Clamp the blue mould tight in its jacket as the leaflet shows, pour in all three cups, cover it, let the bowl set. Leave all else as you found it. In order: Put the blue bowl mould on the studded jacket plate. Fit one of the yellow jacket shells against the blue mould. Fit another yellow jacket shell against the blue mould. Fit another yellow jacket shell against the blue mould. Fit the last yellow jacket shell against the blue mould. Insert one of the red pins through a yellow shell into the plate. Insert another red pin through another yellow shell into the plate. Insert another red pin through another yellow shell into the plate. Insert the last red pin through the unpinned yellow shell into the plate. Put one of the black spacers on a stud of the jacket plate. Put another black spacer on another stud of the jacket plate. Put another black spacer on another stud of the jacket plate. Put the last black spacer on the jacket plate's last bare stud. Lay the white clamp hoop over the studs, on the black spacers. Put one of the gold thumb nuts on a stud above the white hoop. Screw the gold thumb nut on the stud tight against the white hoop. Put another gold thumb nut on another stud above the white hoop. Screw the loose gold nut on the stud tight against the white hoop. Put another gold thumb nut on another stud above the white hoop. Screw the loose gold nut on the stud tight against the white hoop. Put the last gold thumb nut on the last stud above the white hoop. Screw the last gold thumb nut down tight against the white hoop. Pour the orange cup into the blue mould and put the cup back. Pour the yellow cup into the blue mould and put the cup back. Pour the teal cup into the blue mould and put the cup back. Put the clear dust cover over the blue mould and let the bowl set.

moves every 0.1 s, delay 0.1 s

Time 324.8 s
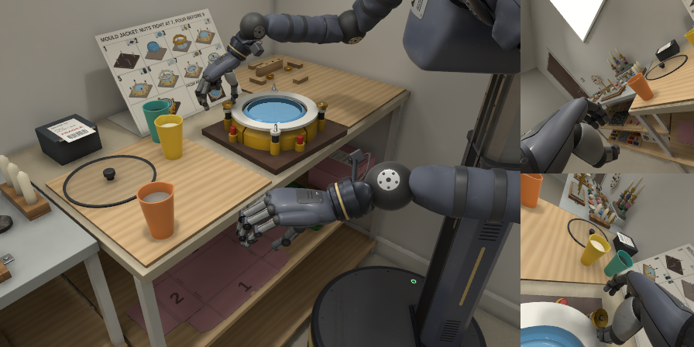C535 R469625516500600501404500471065t506505623i523584625m507584625r490540566l479539559e563585558 L498622378450586501586550499044t515482624i521424625m504423625r488423621l473422609e617579349

R489500488499494501500t508505501 L499501499
R495500496500498500500t503509500
Rt501509500
R501500501500500500500t499507500
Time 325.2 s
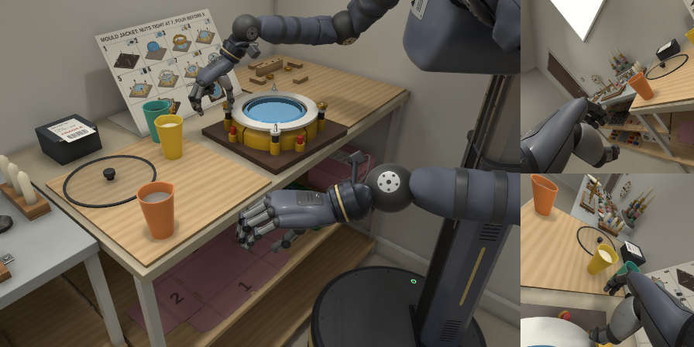C535 R465625510500600500407500463065t518504624i523584625m507584625r490540566l479539559e558585556 L498622377450587501587550499044t515482624i521424625m504423625r488423621l473422609e617579349

R499500500500499500500t497503500
R492500502500496500500 L500500500
R486500505500493500500t497500500
R489500512500491500500t495500500
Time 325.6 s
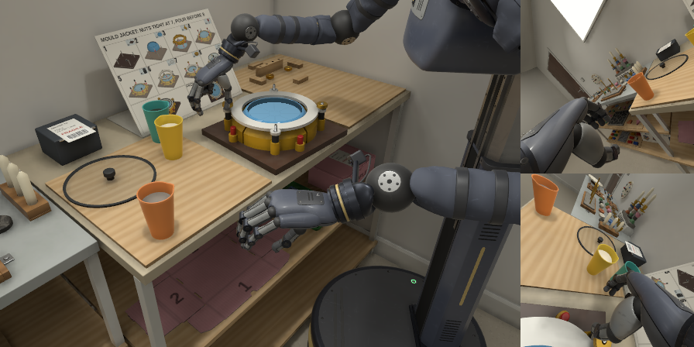C535 R464625510500600500408500461060t519509624i523584625m507584625r490540566l479539559e557584555 L498622377450586501586550499044t515482624i521424625m504423625r488423621l473422609e617578349

R496500517500490500500t493500500
R508501518500490500500t492498500
R517501514500491500500t494495500
R523501504500491500500t497491500
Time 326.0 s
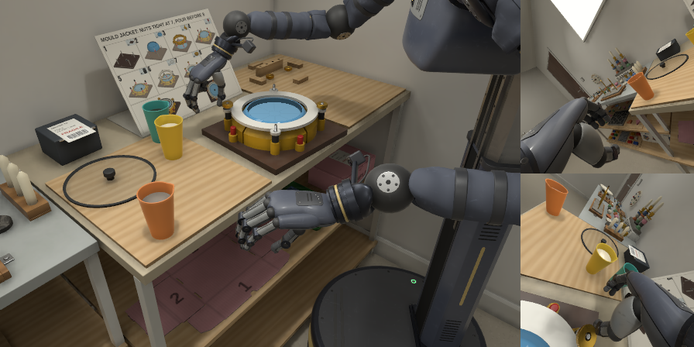C535 R462625515500600500414500449053t514516624i523584625m507584625r490540566l479539559e556581558 L497622377450587501587550499044t515482624i521424625m504423625r488423621l473422609e617579349

R523501493500490500500t501490500
R517501483500490500500t504492500
R508500477500491500500t506497500
R496499478500491500500t506501501
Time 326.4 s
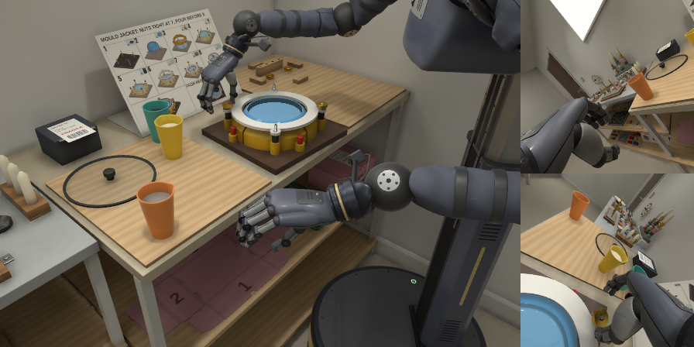C535 R470625515500600500421500439063t509506624i523584625m507584625r490540566l479539559e560581562 L498622378450586501586550499044t515482624i521424625m504423625r488423621l473422609e617579349

R487499482499490500500t505505501
R482499492499491500500t502508501
R482500502500491500500t498510500
R488500512500490500500t493509500
